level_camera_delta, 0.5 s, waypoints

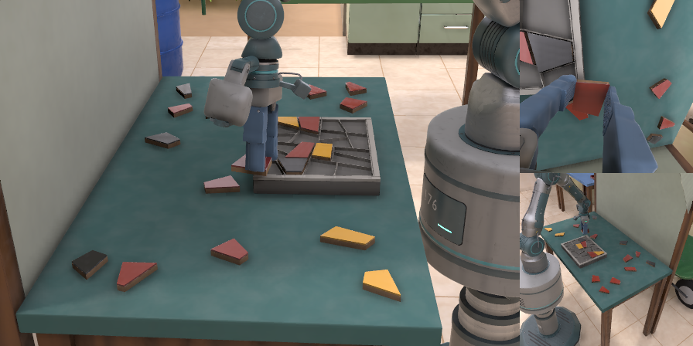R -19 526 1081, -6 98 -19, -33 -19 -92, 48. Base. Camera 604, -1 45 89, 100 2 0

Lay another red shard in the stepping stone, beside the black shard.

R561499539502611500495 B500500500
